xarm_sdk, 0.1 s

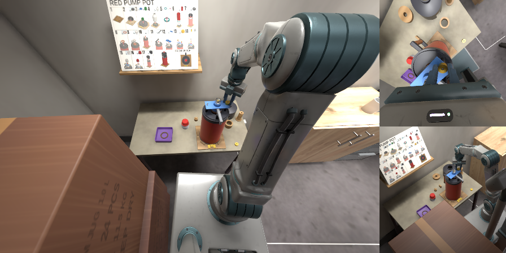R 501 -30 1044, 0 0 -100, -58 -81 0, 24. Base. Head 2 54. Camera -4 153 1512, 58 2 -81, 4 -100 0
arm.set_servo_cartesian([501.1, -30.2, 1044.3, -179.9, 0.2, -35.7])
arm.set_gripper_position(185)
base.move(0.0, 0.0, 0.0)
head.move(2.2, 54.3)

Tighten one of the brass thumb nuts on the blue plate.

arm.set_servo_cartesian([501.2, -30.1, 1043.3, -179.9, 0.2, -66.2])
arm.set_gripper_position(138)
